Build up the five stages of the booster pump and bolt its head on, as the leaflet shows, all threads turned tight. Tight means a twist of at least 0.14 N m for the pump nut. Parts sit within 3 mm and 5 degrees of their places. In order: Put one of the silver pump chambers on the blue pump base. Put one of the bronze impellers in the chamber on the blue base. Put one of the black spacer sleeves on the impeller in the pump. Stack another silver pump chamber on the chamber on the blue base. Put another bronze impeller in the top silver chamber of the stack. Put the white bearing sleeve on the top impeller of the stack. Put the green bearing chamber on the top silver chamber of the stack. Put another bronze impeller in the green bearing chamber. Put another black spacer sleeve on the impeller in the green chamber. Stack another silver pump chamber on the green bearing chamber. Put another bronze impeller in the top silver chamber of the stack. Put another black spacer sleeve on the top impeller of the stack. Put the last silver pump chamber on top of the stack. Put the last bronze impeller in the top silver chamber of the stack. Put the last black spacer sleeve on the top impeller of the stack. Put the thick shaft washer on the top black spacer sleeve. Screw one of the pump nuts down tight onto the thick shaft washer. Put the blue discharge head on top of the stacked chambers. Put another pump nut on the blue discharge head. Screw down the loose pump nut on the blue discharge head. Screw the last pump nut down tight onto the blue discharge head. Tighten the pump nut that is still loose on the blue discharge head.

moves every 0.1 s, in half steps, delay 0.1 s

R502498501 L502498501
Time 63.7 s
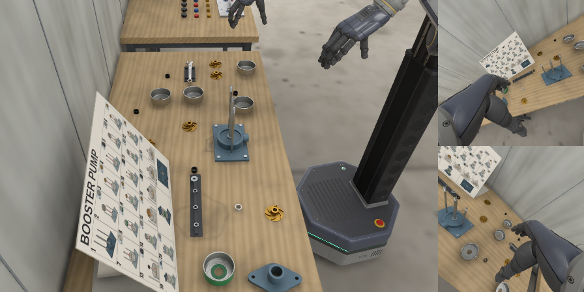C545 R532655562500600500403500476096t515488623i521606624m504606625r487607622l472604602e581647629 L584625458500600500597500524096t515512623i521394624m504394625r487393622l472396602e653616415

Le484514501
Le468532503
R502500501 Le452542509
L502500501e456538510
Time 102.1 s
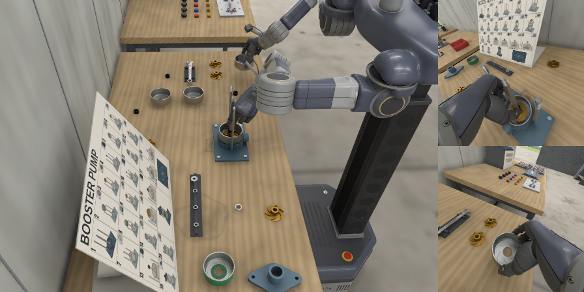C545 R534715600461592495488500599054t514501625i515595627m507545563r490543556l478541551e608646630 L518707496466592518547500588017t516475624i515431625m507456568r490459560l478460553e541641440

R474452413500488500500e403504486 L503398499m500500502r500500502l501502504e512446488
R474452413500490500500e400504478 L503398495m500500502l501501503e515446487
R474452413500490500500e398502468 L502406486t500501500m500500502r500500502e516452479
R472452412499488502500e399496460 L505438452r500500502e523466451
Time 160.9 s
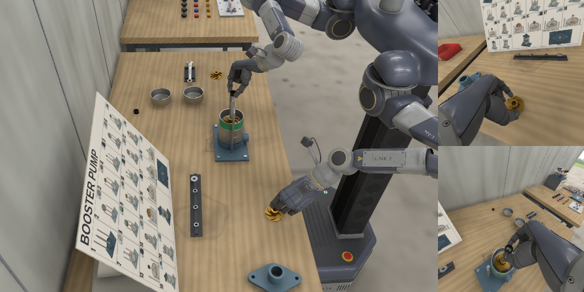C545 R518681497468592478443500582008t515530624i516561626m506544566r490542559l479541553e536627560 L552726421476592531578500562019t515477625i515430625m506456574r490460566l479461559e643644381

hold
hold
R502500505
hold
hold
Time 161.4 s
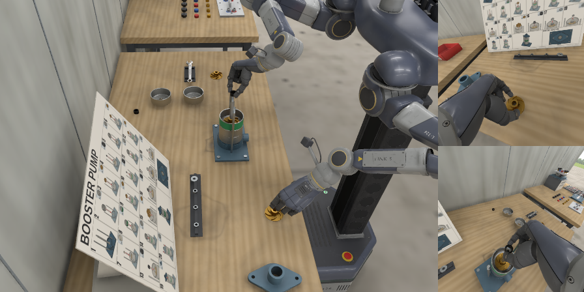C545 R518681497468592478443500582008t515530624i516561626m506544566r490542559l479541553e536627560 L552726420476592531578500562019t515477625i515430625m506456574r490460566l479461559e643644381

hold
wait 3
R501512503
R500526504e501496498
R501536503e503488495
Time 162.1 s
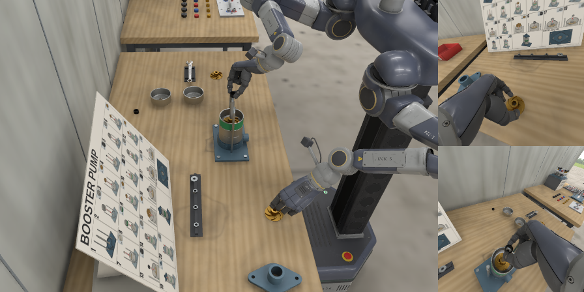C545 R518683497468592478443500582008t515530624i516561626m506544566r490542559l479541553e536628560 L552726420476592531578500562019t515477625i515430625m506456574r490460566l479461559e643644381

R503544503e500502491
R504560502e493524492
R501570503e490538489
R501564503e492536490
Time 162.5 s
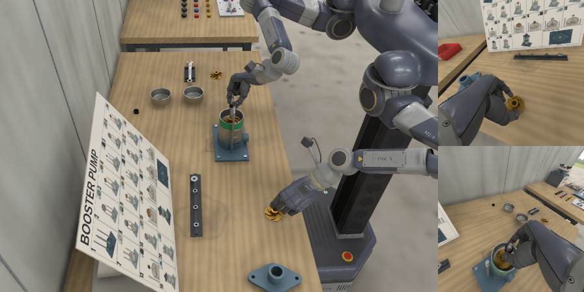C545 R517695497468592478443500582008t515530624i516562626m506544566r490542559l479541553e536629558 L552726420476592531578500562019t515477625i515430625m506456574r490460566l479461559e643644381

R504550502e494526493
R504534502
R501522503
R501512503
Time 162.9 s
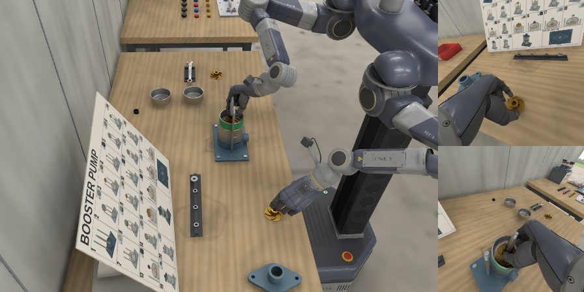C545 R517705497468592478443500582008t515530624i516562626m506544566r490542559l479541553e534635556 L552726420476592531578500562019t515477625i515430625m506456574r490460566l479461559e643644381

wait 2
R502498501t500504499i500496499
Rt499500500i500499500
R501496503t500498500i500501500
R503492503t500497500i500503500
R503468503t501496500i500504500
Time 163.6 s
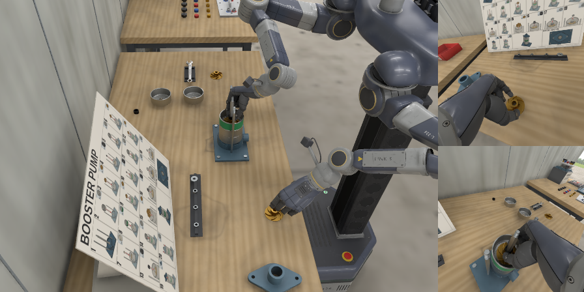C545 R517706497468592478443500582009t515529625i515562626m506544566r490542559l479541553e534636556 L552726420476592531578500562019t515477625i515430625m506456574r490460566l479461559e643644381

R502440501t500494500i500507500m500500502r500500502l500500502e506464511
R502416501t500497500m500499505r500500503l500498503e510452511
R499402502t499499500i499503500r500500504l501498503e513450515
R487402500500498500500t500493500i500509500m500499505l501498503e516452518
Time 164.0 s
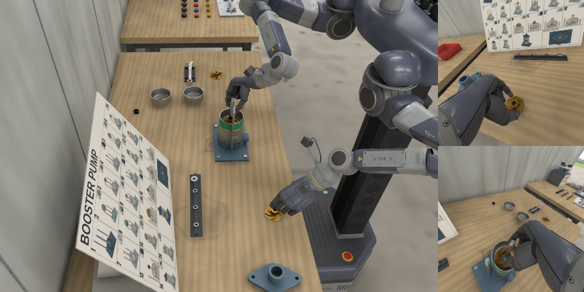C545 R517694497468592478443500582018t515524625i516569626m506544568r490541560l479540555e535629558 L552726421476592531578500562019t515477625i515430625m506456574r490460566l479461559e643644381

R471410502500496500500t500484500i500516500l500500502e516456523
R444428507499490502500t500477500i500523500r500500502l500500502e514468531
R425452514499486502500t500473499i500525499m500500502e511482543
R433494540500484500500t500480499i500519498r500500502l500500502e510502564
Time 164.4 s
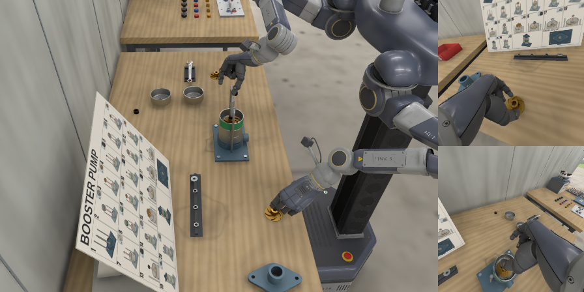C545 R510675497469592477440500580039t515510625i515585626m506543573r490541563l479539558e539620564 L552726420476592531578500562019t515477625i515430625m506456574r490460566l479461559e643644381

R451532568500482500500e512518583
R467554582499484502500r500499501e517526592
R477560582499486502500e523528588
R481562579499486502500r500499501e529530586
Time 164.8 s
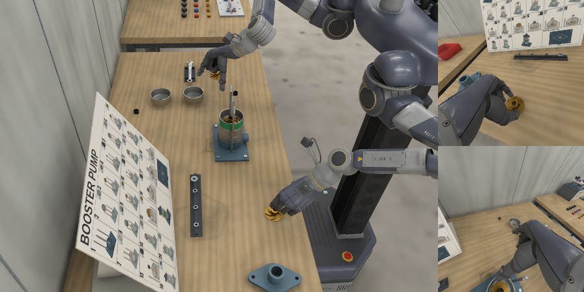C545 R498679509472592473430500572067t515490624i515601625m506543574r490541565l478539559e542623580 L552726421476592531578500562019t515477625i515430625m506456574r490460566l479461559e643644381

R479562578500486500500e533532581
R477562579500486500500e537532577
R477562579500486500500e542532572
R478562580500486500500e543532564
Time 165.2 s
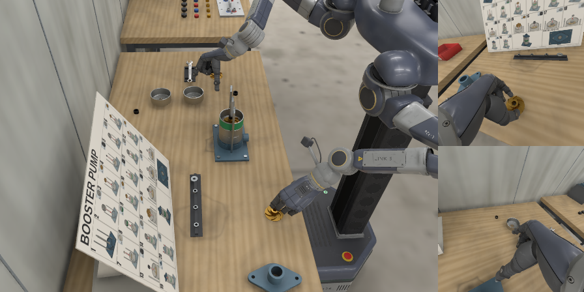C545 R494692525475592470424500565067t515490624i515601625m506543574r490540566l478539560e549629598 L552726421476592531578500562019t515477625i515430625m506456574r490460566l479461559e643644381

R478562580500486500500e547532561
R478562580499486502500e544532549
R477562579499486502500e543530544
R477558578500486500500e539530535
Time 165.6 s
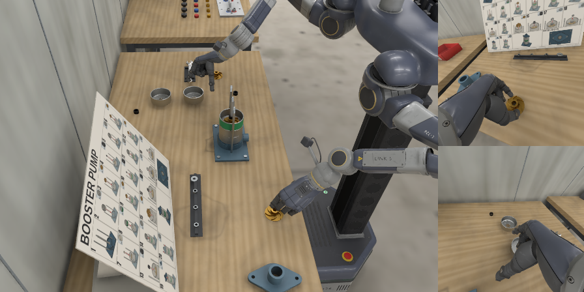C545 R488708544479592467416500555067t515490624i515601625m506543574r490540566l478539560e559636611 L552726421476592531578500562019t515477625i515430625m506456574r490460566l479461559e643644381

R480556572500488500500e531526528
R484544559499490502500
R490530541499494502500
R494516522500498500500
